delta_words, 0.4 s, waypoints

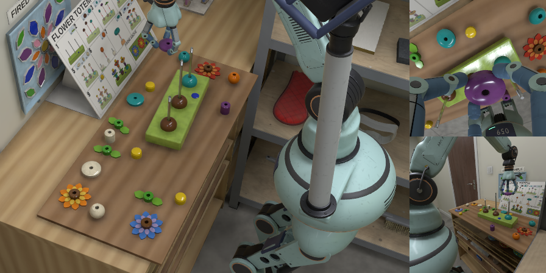R -30 1160 1396, 2 100 1, 98 -2 19, 44, tips 0 -23 143, 32 11 145, -32 12 146. Base. Camera 1378, 6 74 67, 100 -8 0

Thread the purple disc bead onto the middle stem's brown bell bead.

R right 34 up 35 near 64 cw 15 tipright 2 close 14t500501499i482498495m518496494
